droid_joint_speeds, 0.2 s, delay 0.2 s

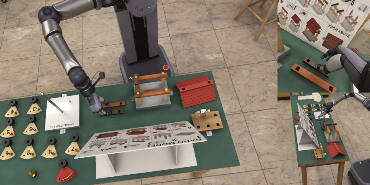R joints 130 76 36 97 102 30 -147, 542 -308 57, 8 43 -90, 98 -19 0, 11, tips 13 22 105, 13 56 106, 5 37 63, -8 34 55. Torso joints 679. Base. Camera 946 -204 958, -44 5 -90, 29 95 -9

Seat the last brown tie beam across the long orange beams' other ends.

[-0.22, -0.10, -0.03, -0.07, 0.03, -0.26, -0.01, 0.86, 0.000, 0.000, 0.000, 0.000, 0.000, 0.000, 0.000, 0.000, 0.000, 0.000, 0.000, 0.000, 0.000, 0.000, 0.000, 0.00]
